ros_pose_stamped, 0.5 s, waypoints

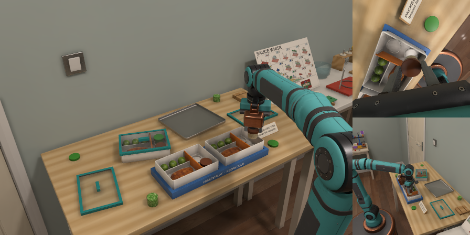R 467 -186 120, 0 0 -100, -74 -67 0, 45. Base. Camera -297 609 812, 74 -43 -51, -52 -85 -4
pose: {position: {x: 0.4666, y: -0.1864, z: 0.1200}, orientation: {x: 0.915, y: -0.404, z: 0.000, w: 0.003}}
gripper: {position: 0.0450}
base: {forward: 0.0000, left: 0.0000, turn_left: 0.000}

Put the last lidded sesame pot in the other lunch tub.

pose: {position: {x: 0.4662, y: -0.1849, z: 0.0685}, orientation: {x: 0.915, y: -0.404, z: 0.005, w: 0.000}}
gripper: {position: 0.0423}
base: {forward: -0.0001, left: 0.0002, turn_left: 0.000}
